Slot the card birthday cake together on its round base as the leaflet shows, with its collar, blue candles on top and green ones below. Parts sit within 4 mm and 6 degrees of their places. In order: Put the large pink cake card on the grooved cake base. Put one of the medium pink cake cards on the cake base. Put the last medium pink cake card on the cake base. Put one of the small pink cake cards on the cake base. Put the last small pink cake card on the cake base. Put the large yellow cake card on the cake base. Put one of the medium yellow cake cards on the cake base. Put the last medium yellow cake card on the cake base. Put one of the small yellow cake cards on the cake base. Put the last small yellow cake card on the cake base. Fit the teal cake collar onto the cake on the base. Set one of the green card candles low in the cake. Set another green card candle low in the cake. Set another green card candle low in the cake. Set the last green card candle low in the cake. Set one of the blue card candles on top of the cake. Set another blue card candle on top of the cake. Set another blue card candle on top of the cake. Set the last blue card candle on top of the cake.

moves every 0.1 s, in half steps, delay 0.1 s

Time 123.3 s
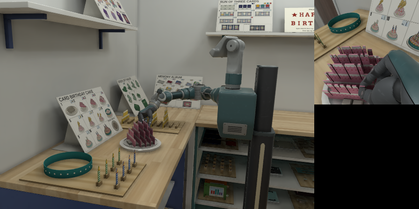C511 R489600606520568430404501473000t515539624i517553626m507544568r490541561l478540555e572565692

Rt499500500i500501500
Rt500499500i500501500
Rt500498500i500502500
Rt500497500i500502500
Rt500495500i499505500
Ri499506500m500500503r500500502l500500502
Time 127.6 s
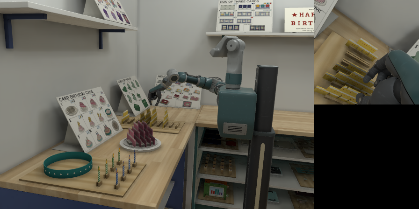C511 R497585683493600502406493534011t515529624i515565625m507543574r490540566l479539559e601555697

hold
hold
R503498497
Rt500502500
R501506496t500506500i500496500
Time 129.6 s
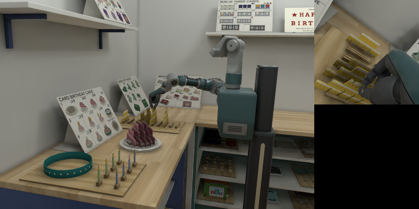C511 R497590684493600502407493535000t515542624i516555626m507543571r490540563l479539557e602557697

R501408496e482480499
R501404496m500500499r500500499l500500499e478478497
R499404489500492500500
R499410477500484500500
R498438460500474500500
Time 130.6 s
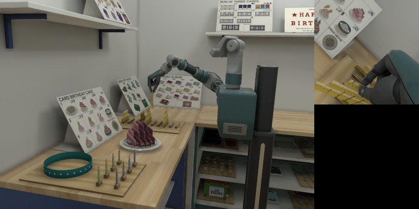C511 R495561669492600501400492501000t515542624i516555626m507544569r490541561l479540555e593549696

R493496441502460501500
R495496442501460502500e484494497
R495498442499460502500e482494497
R495496442499462502500e476492495
R493496441500462500500
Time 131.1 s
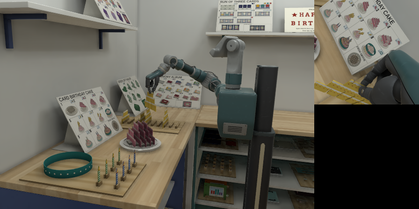C511 R493560655491600499406491466000t515542624i516555626m507544569r490541561l479540555e588547695

R495496442500460500500
R495498442500460500500
R495498442501460502500t501505498
R495498442501460502500
R495496442499462502500
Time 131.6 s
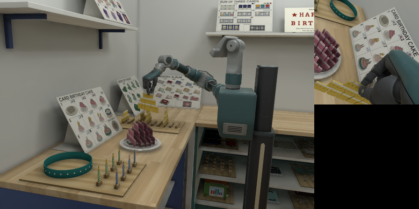C511 R491560640491600497424491435000t515542624i516555626m507544569r490541561l479540555e579546693

R493496441500462500500
R493496441500460500500
R493498441499460502500e455496482
R495498442499460502500
R495496442501462502500
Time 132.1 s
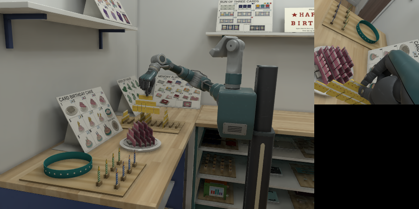C511 R489559626492600494451491413000t515542624i516555626m507543569r490541561l479540555e567546689

R493498441502462501500
R493498441502460501500
R495498442500460500500
R495496442499460502500
R495496442499462502500e448494459
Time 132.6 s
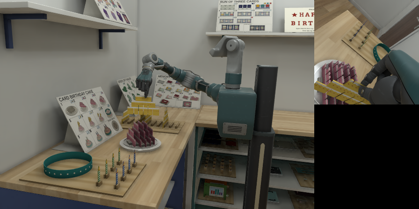C511 R487559611494600492484491402000t515542624i516555626m507543569r490541561l479540555e553545681

R493496441502462501500
R495498442502462501500
R494498444499462502500
R495500448499466502500
R497508463502476501500
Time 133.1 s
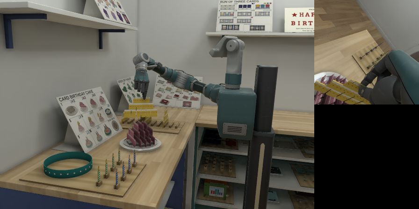C511 R485558597496599491519491402000t515542624i516555626m507543569r490541561l479540555e539544669

R500518479502486501500
R502516492
R501508498
hold
hold
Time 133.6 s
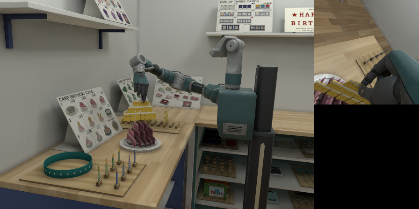C511 R484561594497600491527492404000t515542624i516555626m507543569r490541561l479540555e535546665

hold
R503502497498500499500
R501504498497498497500
R500508500497496497500
R501510498497496497500
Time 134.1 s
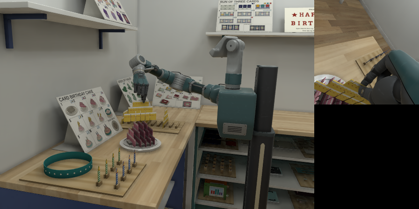C511 R484562594498599490528491404000t515542624i516555626m507543569r490541561l479540555e535547665

R501510498497498497500e498504499
R501510498
R501510498
R503512497
R503512497
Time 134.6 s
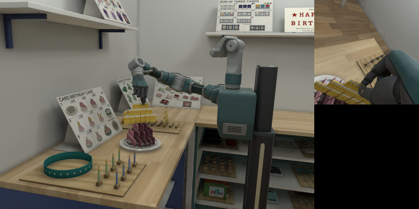C511 R484565594500599488529488405000t515542624i516555626m507543569r490541561l479540555e535548665

R502512499
R501512498
R501510496
R501510496
R503510497
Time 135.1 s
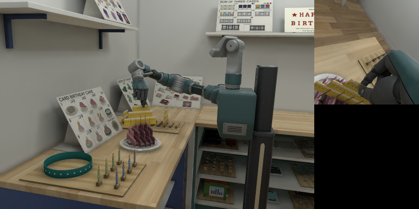C511 R484568593500599488529488405000t515542624i516555626m507543569r490541561l479540555e535550666

R502512499
R502512499
R501512498
R501510496
R501510496
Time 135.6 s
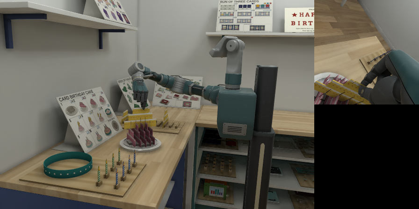C511 R484571594500599488529488405000t515542624i516555626m507543569r490541561l479540555e535552666

R502512499
R502512499
R502512499
R501510496
R501510496
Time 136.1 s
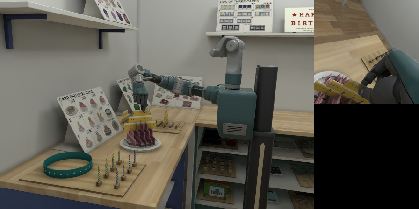C511 R484574594500599488529488405000t515542624i516555626m507543569r490541561l479540555e535554667

hold
R502502499
hold
hold
hold
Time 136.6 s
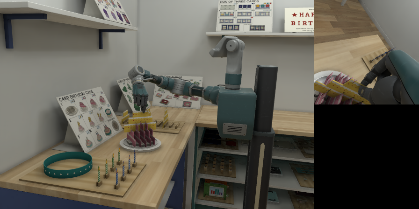C511 R484575594500599488529488405000t515542624i516555626m507543569r490541561l479540555e535555667

R501502498498498499500
R501504498
R501508498498498499500
R501508498e503500503
R501510498
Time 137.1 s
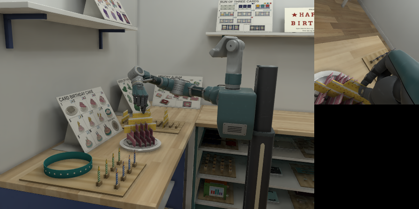C511 R484577594500599486530487406000t515542624i516555626m507543569r490541561l479540555e535555667

R501510496
R503514497
R502512499
R502510499
R501510496
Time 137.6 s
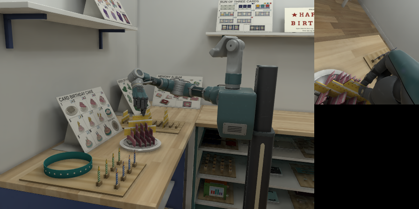C511 R484580594500599486530487406000t515542624i516555626m507543569r490541561l479540555e536556668

R501510496
R501510496
R503510497
R502512499
R501512498
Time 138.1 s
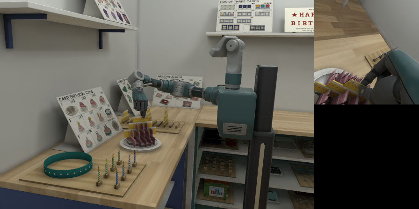C511 R484583593500599486531487406000t515542624i516555626m507543569r490541561l479540555e536558668

R501512498
R501510496
R503510497
R503510497
R502510499
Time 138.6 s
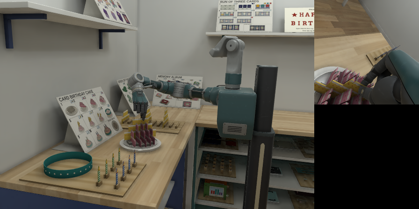C511 R484586593500599486530487406000t515542624i516555626m507543569r490541561l479540555e536559668

R501510498
R501512498
R501512496
R503510497
R502510499
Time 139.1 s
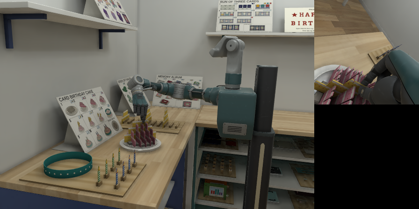C511 R484589593500599486531487406000t515542624i516555626m507543569r490541561l479540555e536561668

R501510498
R501510498
R501510498
hold
R501500498
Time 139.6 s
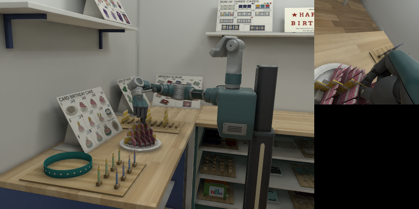C511 R484591593500599486531487406000t515542624i516555626m507543569r490541561l479540555e537563668

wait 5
Rt501504499
R503500497t500502500i500498499
Rt499500500i500501500
Rt500499500
Rt500498500i500502500
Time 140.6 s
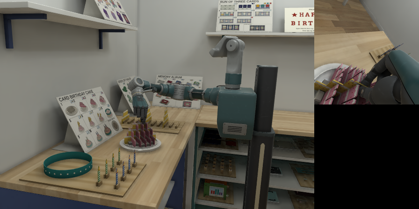C511 R484591593500599486531487406000t515541625i516556626m507543569r490541561l479540555e537563668

Rt501498500i500502500
Rt500497500i499503500
Rt500494500i499504500m500500502r500500502l500500502
Rm500499503l500499502
R501498498t500496500m500499503r500499503l500499503
Rm500500502r500500502l500500502
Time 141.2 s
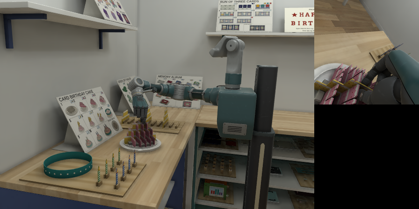C511 R484591593500599486531487406002t515535624i516560626m507543570r490541563l479539557e537563668

R501490498m500500502r500500502
R503478497r500500502l500500501
R503468497m499501502
R501466496i500499500
R501474498
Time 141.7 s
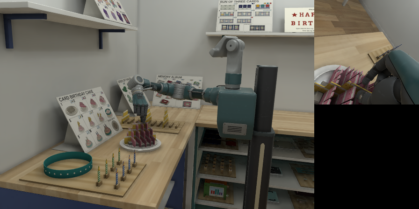C511 R484588593500599486530487406004t515534624i515561626m506543574r491540566l478539559e536561668

R501486498
hold
hold
R502500499500502500500
R505500504500504500500t500495500i500505500
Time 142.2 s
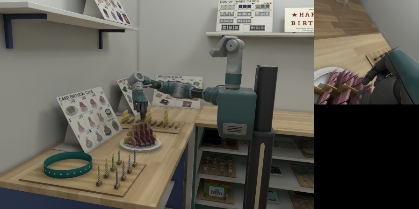C511 R484584593500599486531487406004t515534624i516560626m506544575r491540566l478539559e536560668

R507500511500510500500
R511500524501520498500
R516500536501528498500t500498500i499502500
R520498544501534498500e557496553
R521498546500536500500
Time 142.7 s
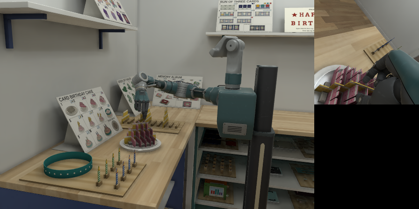C511 R486584599499599487515487402011t515529624i515565626m506544575r491540566l478539559e541560674

R521498548500538500500
R521500548501538498500
R521498548501540498500
R521500548501540498500
R520498550501538498500
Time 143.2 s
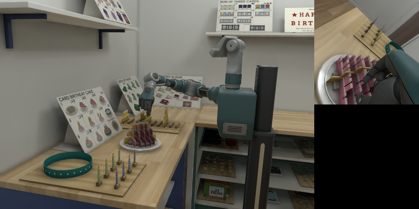C511 R491584613495599488481487403011t515528624i515565626m506544575r491540566l478539559e558559686

R520500550501538498500e570490530
R521498548501538498500
R523498549501538498500
R521500548501538498500
R521500548501538498500
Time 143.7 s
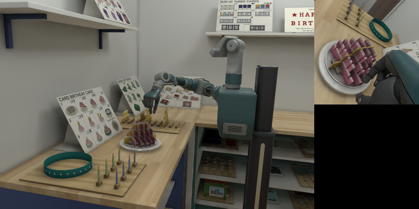C511 R497584626493599490449487415011t515528624i515565626m506544575r490540566l478539559e576558693

R521498548501538498500
R521498548501538498500
R521498548502538499500
R521498548502538499500
R521498548501540498500
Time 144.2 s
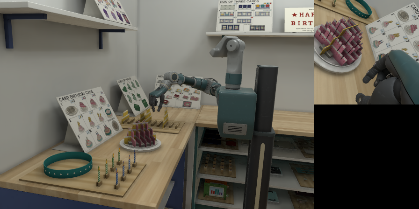C511 R502584639491599493423489437011t515528624i515565626m506544575r491540566l478539559e592557696

R521500548501540498500
R519500548501538498500
R519498548501538498500
R521498548501538498500
R521500548502538499500
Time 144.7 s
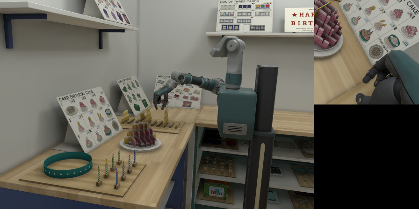C511 R506584652491599495406490468011t515528624i515565626m506544575r491540566l478539559e605557697

R521500548502538499500
R519498548501538498500
R520498550501538498500
R520498550501540498500
R521498548501540496500
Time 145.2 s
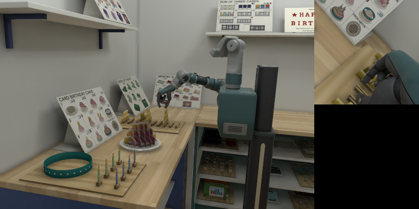C511 R512584666491600499400491501011t515528624i515565626m506544575r491540566l478539559e614558695

R520498546501538496500
R518500543502534499500
R517502541502532499500
R511510526500522500500
R505518510500510500500
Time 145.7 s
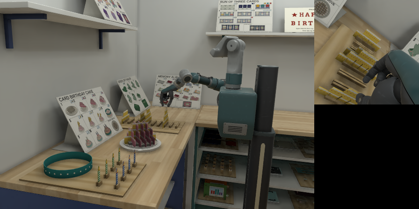C511 R516584678493600502406493532011t515528624i515565626m506544575r491540566l478539559e619558694

R502516501
hold
hold
hold
R501508496t500506500i501494500
R499518496502502499500
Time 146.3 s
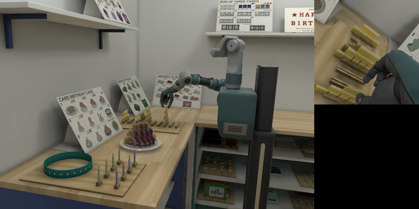C511 R516587679493600502406493534011t515529624i515565626m506544575r490540566l478539559e620558694

R501524496i501494500
R501522496t500505500i500494500
R501516496t500504500i500494500
R501510496t500505500i501494500
Rt500505500i501495499
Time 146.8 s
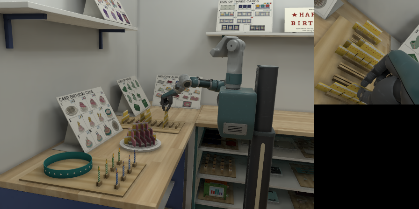C511 R516592678494600503407493535000t515537624i516555626m506544575r491540566l478539559e620558694

Rt500505500
Rt500502499i500496499
Rt500504498i500494498m500500497r500501498l501500498
Rt500505498i501492498r500500497
R501496498m501500497l501500497
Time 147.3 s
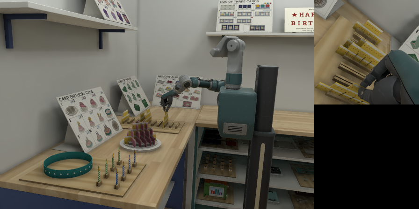C511 R516593678494600503407493535000t515539624i516552626m506544573r491540565l479539558e621558694

R501484498i501494498m501500497r499500497l500501498
R501470496500498500500
R498456485500490500500
R494450473500482500500
R488458457500472500500
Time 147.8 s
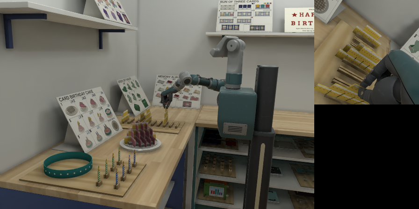C511 R516586677494600503405493531000t515539625i517552626m507544569r490540562l479540556e619558694

R483470445499464502500
R483478440501460502500
R483480440501460502500
R485480441500460500500
R483480438500460500500t501506498m500500499r500501499l500500499e468492501
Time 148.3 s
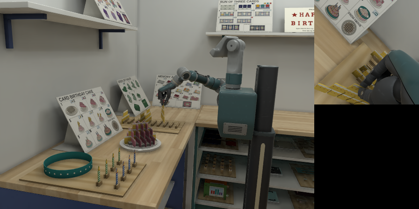C511 R511579663492600501400492499000t515539625i517552626m507544569r490540562l479540556e612557696

R483480438499460502500e465488500
R483478440501460502500
R485480441501460502500
R485480441500460500500
R485480441500460500500
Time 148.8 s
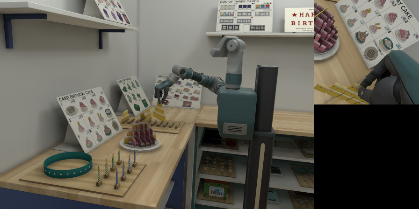C511 R507574648491600499407491464000t515539624i517552626m507544569r490541561l478540555e601555697

R483480440500460500500
R483478440499462502500
R483478440499462502500
R485480439501460502500
R483480438502460501500
